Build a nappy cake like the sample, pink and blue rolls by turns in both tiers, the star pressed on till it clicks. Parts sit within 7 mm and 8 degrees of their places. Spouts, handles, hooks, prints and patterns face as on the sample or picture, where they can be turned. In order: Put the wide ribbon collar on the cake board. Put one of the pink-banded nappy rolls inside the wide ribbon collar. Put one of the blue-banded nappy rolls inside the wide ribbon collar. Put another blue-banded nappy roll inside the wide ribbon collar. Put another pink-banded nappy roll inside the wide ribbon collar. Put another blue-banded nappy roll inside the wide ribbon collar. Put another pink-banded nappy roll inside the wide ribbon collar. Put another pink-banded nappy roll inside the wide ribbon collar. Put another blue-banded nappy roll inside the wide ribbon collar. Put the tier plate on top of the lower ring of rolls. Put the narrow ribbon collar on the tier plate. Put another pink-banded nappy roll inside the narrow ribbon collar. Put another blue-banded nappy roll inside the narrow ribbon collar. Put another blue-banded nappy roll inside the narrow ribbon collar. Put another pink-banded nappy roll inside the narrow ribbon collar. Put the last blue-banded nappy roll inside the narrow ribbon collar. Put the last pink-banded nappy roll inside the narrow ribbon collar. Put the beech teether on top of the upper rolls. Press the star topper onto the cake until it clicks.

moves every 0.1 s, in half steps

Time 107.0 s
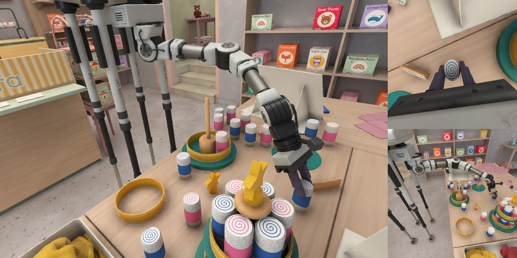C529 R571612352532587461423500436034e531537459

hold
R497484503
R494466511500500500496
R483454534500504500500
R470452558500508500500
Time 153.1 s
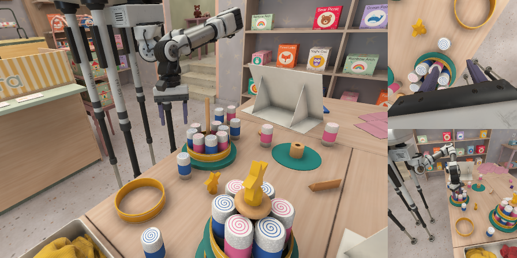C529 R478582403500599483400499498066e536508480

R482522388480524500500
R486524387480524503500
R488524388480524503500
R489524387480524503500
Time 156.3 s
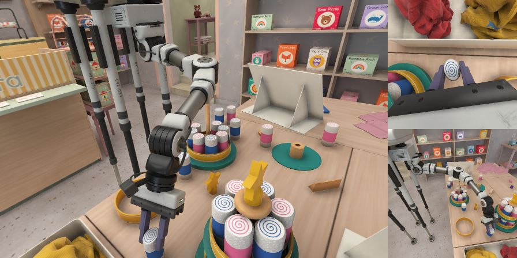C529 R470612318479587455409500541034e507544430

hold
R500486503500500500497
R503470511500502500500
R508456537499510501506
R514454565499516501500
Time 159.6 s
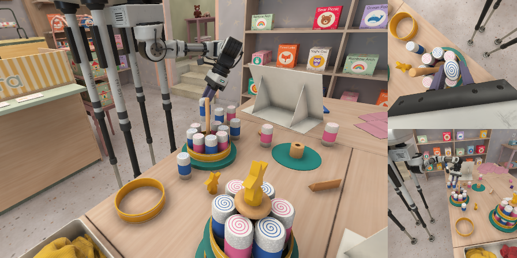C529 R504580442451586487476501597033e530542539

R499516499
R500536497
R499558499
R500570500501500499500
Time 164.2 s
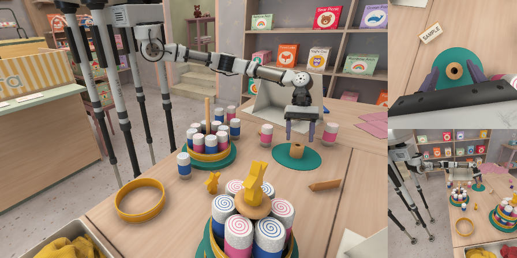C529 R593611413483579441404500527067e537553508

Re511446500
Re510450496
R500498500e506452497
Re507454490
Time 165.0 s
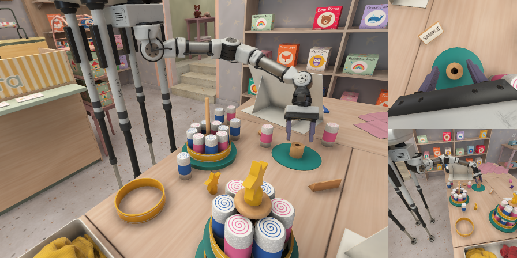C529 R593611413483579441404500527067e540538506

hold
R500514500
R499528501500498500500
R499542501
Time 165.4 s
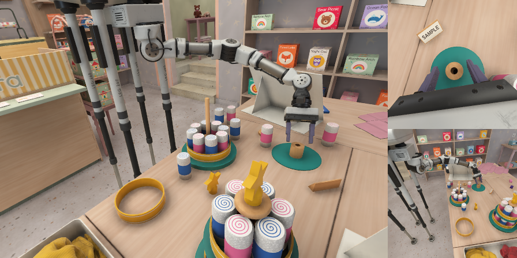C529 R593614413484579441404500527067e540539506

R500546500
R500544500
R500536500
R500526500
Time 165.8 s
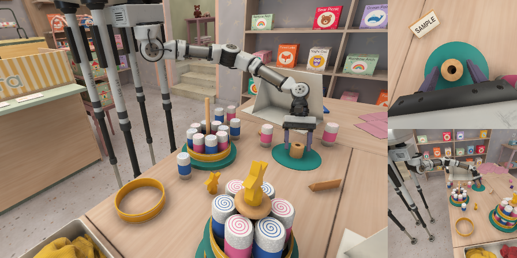C529 R593622413484579441404500527067e539545504

R500518500500500500470
R500510500
hold
R500502500
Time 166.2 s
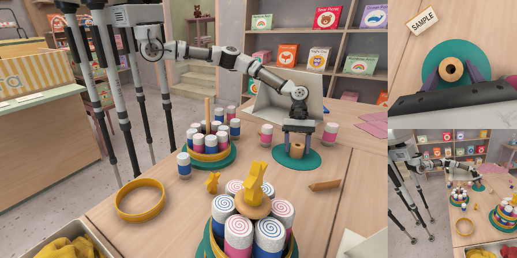C529 R593625413484579441404500527054e539547503

hold
hold
hold
hold
R500476500
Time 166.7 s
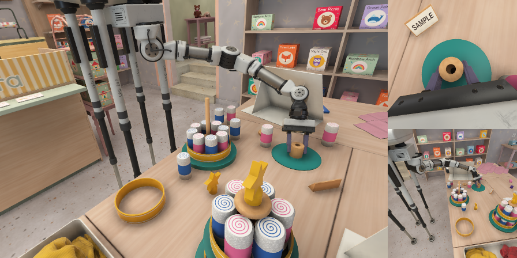C529 R592625413483579441404500527045e539547503

R500446500
R500412500
R494396500
R486388500500502500500
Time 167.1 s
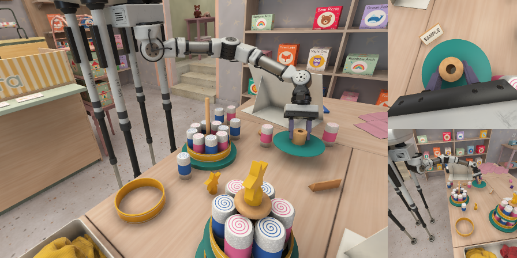C529 R592607413484579441404500526045e540537508

R476388501500504500500
R459394501500506500500e493424535
R443404503e490424538
R425418507499504501500e483432551
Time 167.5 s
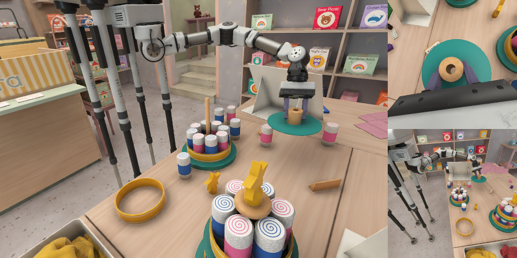C529 R583585414483579442404500529045e538521515

R412430511499506501500e479440555
R407436517499506501500e474438554
R404438520499506501500e470440552
R405438521
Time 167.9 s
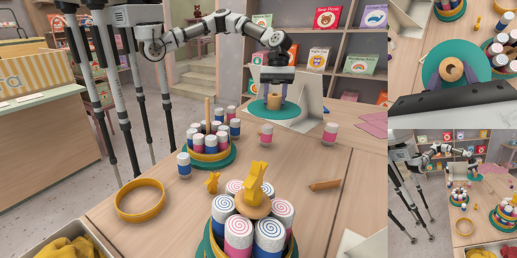C529 R563572417480579442405500532045e533508527

R404440522501506501500
R402444521501506501500e467462547
R400450521499506501500e470482549
R395456520499506501500e474502551
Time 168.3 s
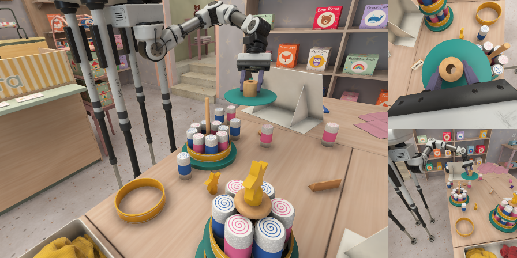C529 R542561422478579442407500536045e526499537

R394464518e474500545
R391478515500504500500e480508537
R391492512500504500500e483502528
R398506508499504501500e490508521
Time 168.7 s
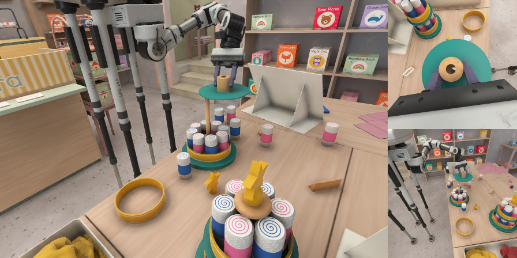C529 R522557424477579443407500538045e521499545

R411516504e497512511
R434520501e500508503
R458518500
R480510500
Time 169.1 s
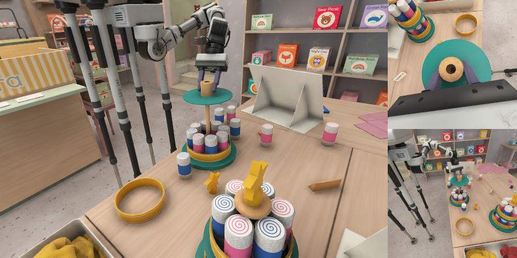C529 R507561424476578443408500539045e520500547

hold
hold
hold
R501500501
R504504501
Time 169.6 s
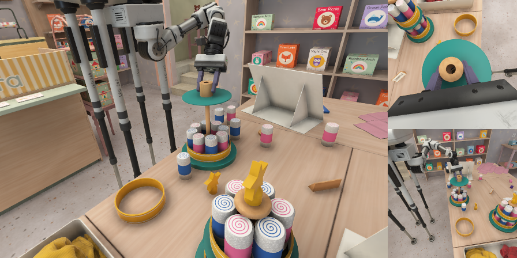C529 R507561425476578443408500539045e520500547

R504506501
R503508500
R500510500
R500512500
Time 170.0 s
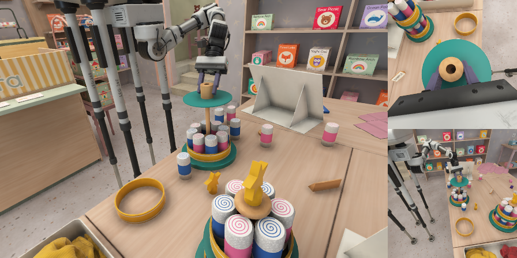C529 R507563425476578443408500539045e520500547

R500512500
R500510500
R499508501
hold
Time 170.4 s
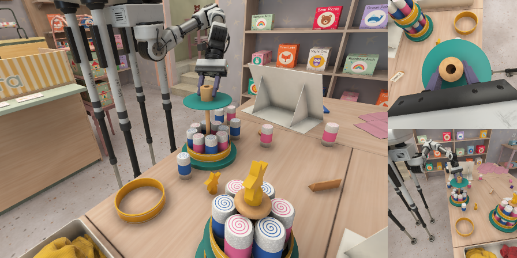C529 R507565425476578443408500539045e521501546

hold
hold
R500514500
R500532500
R500550500
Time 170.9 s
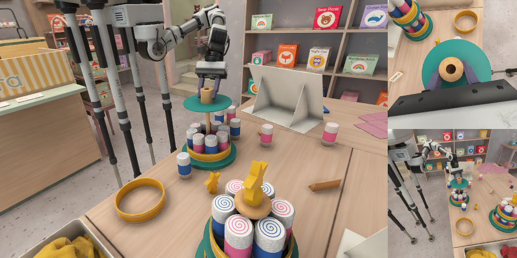C529 R507567425476578443408500539045e522502546

R500562500
R500568500
R500568500
R501564501
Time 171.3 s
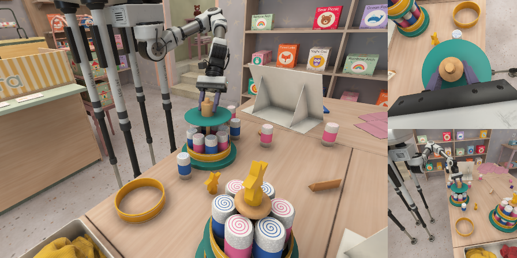C529 R507582425476578443408500539045e525506543

R501558501
R500548500
R500538500
R501528501
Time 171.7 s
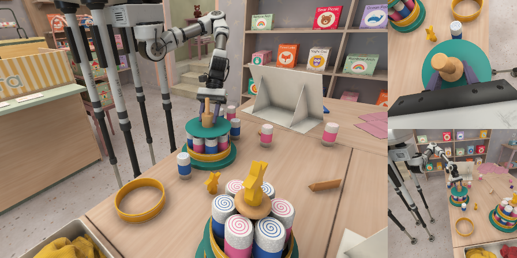C529 R507592425476578443408500539045e527510540

R501520501500500500516
R500510500
hold
hold
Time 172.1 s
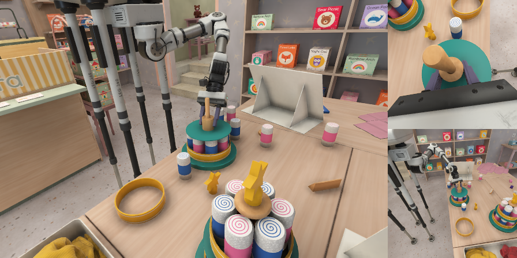C529 R507595425476578443408500539052e528511540

hold
hold
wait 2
R500476500
R500448500
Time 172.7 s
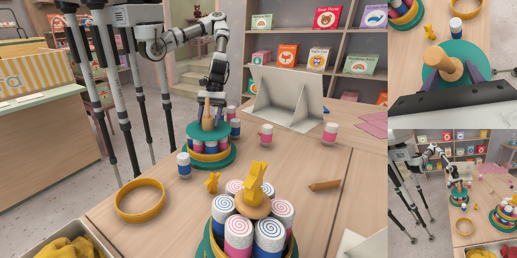C529 R507594425476578443408500539061e528510540

R497432494
R492428486
R475428463503500500500
R458434440504500499500e520472443
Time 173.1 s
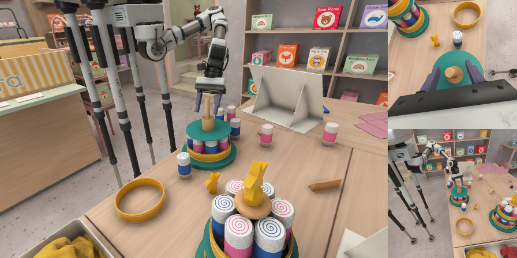C529 R505579421476579443408500539061e526502539

R439456428507498499500e536496417
R431482425508496497473e543510398
R422510430511496494500e541514377
R418532435511496494500e534518367
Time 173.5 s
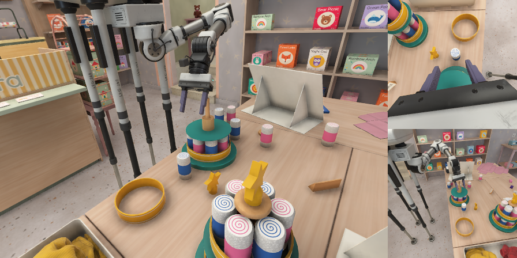C529 R491574406479583449407500537061e534503518

R417550442513494496500e523512361
R418556446513494496500
R420560450511496494500
R420560450511496494500
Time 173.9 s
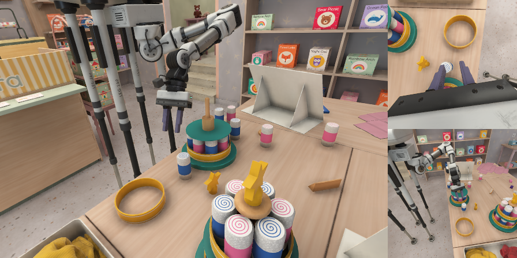C529 R474585395484588456406500534034e536505488

R420560450511494497500
R420560447511494497500
R420560447513496496500
R418558449513496496500
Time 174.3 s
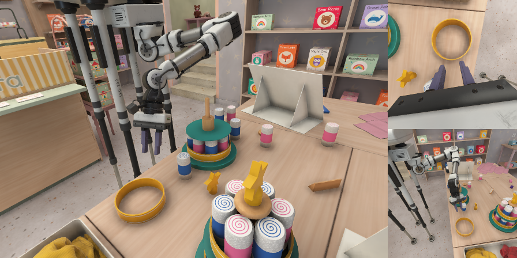C529 R457598384488592464405499531034e529513459

R418556449513496496500
R420556447511496497500
R425552450510496496500
R435548457510496496500
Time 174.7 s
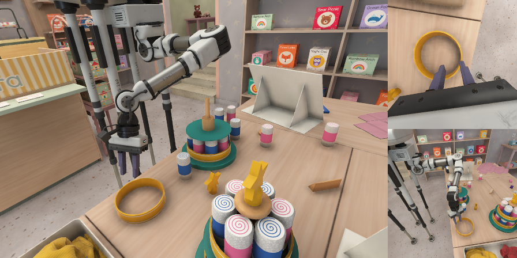C529 R443609374491595471404499528034e515522436

R452536469507498499500
R469524480504498499500
R484512490
R494504497500500500500
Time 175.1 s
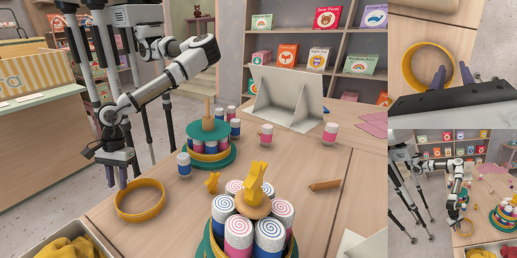C529 R433616368493597476404500527034e507527428

hold
hold
R499514499
R497530500
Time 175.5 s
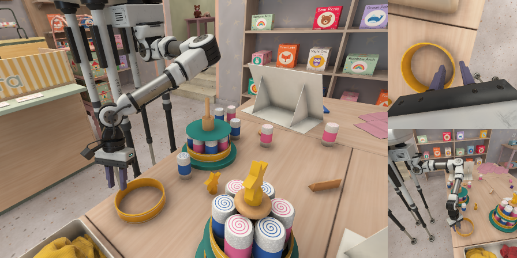C529 R433617368493597476404500527034e507527428

R499540501
R499540501
R500532500
R500522500499502501466
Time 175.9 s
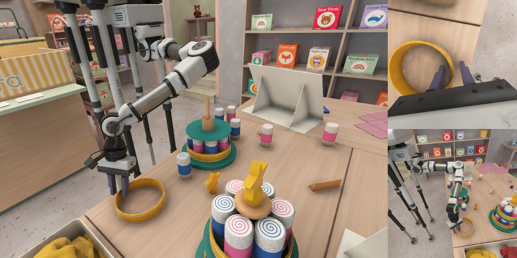C529 R433625368493597476404500527034e506532427

R501510499
R500504500500500500500
hold
hold
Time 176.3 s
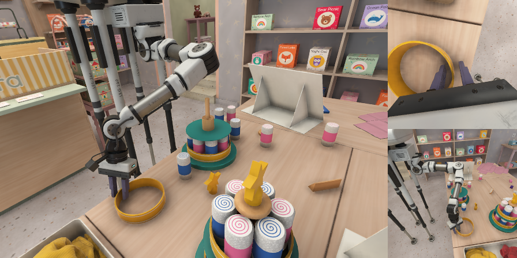C529 R433626368493597475404500527024e506533427

hold
hold
hold
hold
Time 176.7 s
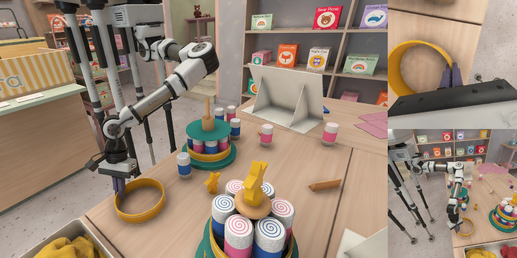C529 R433626368493597475404500527003e506533427

R501476501500496500500
R506448503500492500500
R516418507500482500500e518446516
R527402516500476500500e524434524
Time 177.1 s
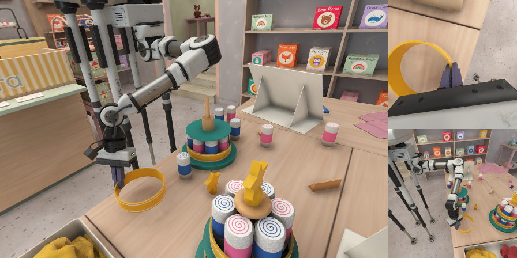C529 R435617369494597475402500521003e508527429

R540396523500472500500e528428534
R547402530501470501500
R554408534501470501500
R559410537501470499500
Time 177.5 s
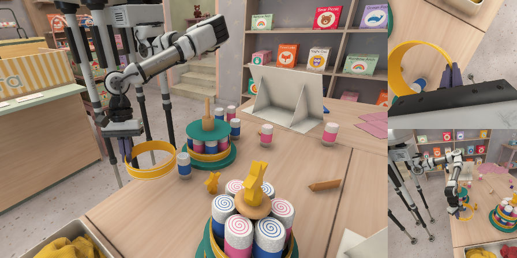C529 R446594375500597474400499497003e515513438

R564414541501470499500
R566418544500470500500
R568420545500472500500e541468575
R569422547501472499500e544490575
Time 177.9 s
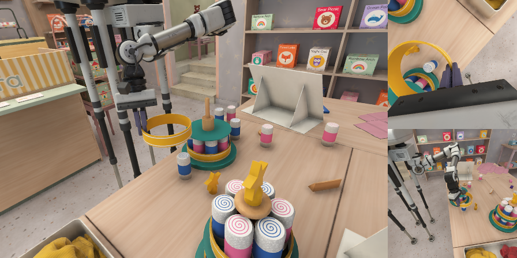C529 R459576385506597475403500476003e523502453

R571426548501470499500e537482579
R572430553501470501500e534490582
R573432557500470500500e534500585
R573440560500470500500e529502586
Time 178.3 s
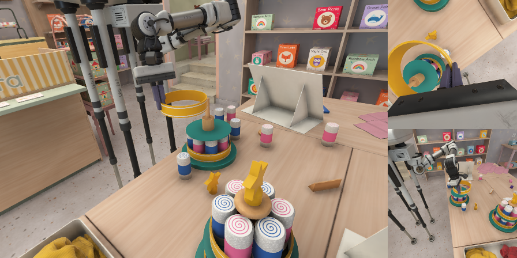C529 R474561396511596476410499456003e531501471

R571464560501474499500
R566492558503476500500
R565532554501474501500
R562564545500472500500
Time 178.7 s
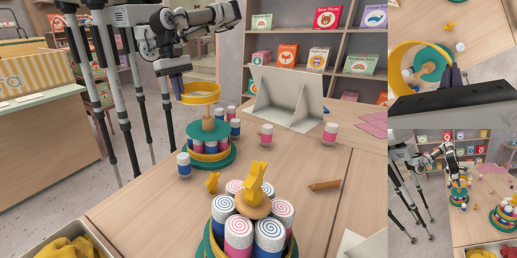C529 R488562408515597479420499439003e535502488

R552588536500476500500
R540598526500480500500
R527598516501488499500
R516590507
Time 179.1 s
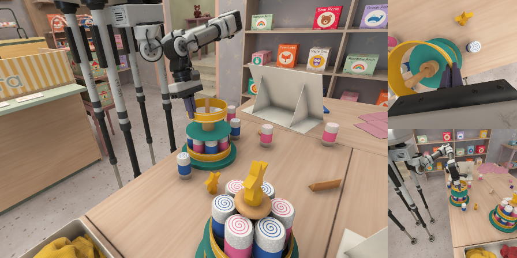C529 R495582413517597482428500430003e538510495

R507568504
R501544501
R500522500
hold
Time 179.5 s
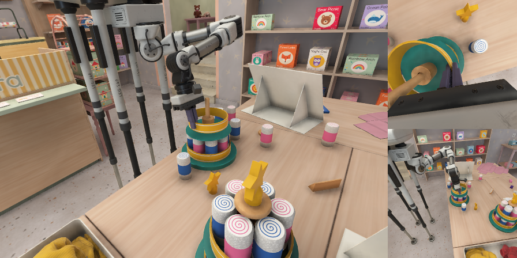C529 R496591414518597482428500430003e539515494

hold
hold
hold
R500512500
R499524501500498500500
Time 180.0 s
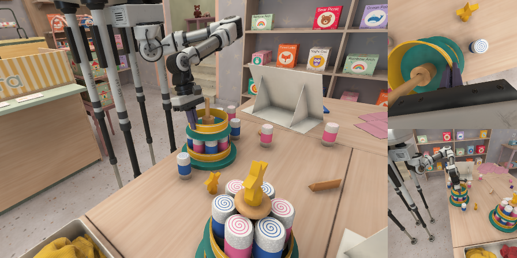C529 R496592414518597482428500430003e539515494

R499526501
R501520501499500499510
R500512500500500500507
R500506500500500500500
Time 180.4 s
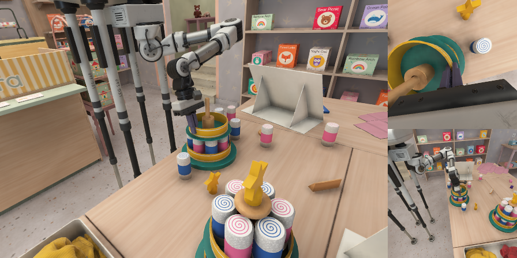C529 R495596414518597482429500430010e539518493

hold
hold
hold
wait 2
R500474500
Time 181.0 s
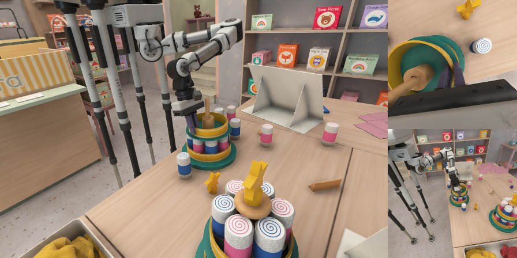C529 R496596414518597482428500430010e539518493

R501450501
R506442500
R513448496499498499500
R541452487497492497500
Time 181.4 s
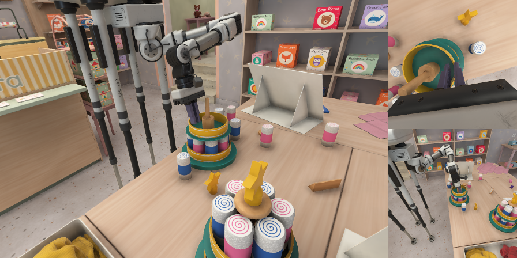C529 R497586413518597481429500430010e539512495

R571456483497488497500
R596464483496486496500
R608472486496486496540
R613482492494486494540
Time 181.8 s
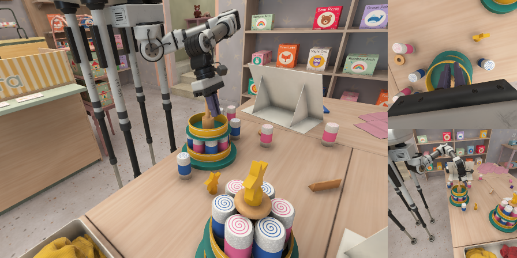C529 R518577410523595481437500423010e538509503

R615494499496486493540
R616508506496484493540
R613516512496484493540
R612522516496484493532
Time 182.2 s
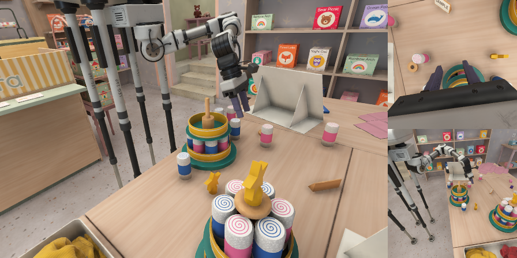C529 R542579412530594481446500416053e538511510

R610526520496486493500
R610528523496486493500
R609530524496484493500
R609530524496484493500
